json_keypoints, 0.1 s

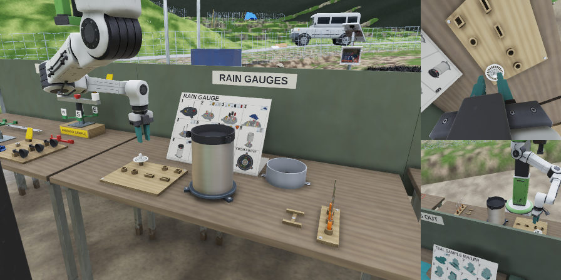R 757 243 143, 3 -2 -100, -90 43 -4, 28. Base. Camera -240 -479 548, 88 35 -33, 37 -93 0
{"arm": {"points": [753.1, 245.7, 263.2, 778.4, 232.4, 144.2, 734.7, 253.2, 142.5]}, "base": [0.0, 0.0, 0.000]}

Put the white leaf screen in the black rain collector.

{"arm": {"points": [764.9, 270.1, 233.7, 787.7, 259.2, 113.9, 744.0, 280.0, 113.5]}, "base": [0.1, 0.3, 0.000]}
